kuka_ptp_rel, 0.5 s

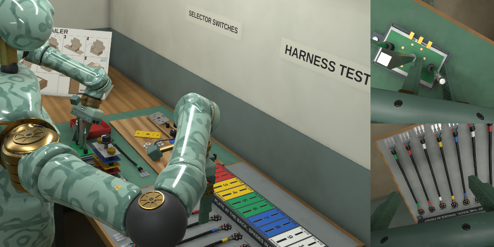R joints 107 74 -83 127 145 -125 98, 381 -321 188, 0 0 -100, 0 100 0, 110. L joints 110 72 -120 114 138 -101 86, 336 343 41, -40 -13 -91, -31 95 0, 29. Torso joints 291. Base. Camera -77 -1044 764, 47 78 -41, 87 -49 6

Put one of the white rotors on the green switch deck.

L: PTP_REL {A1 7.56, A2 1.95, A3 1.29, A4 2.28, A5 8.64, A6 -9.52, A7 6.47}
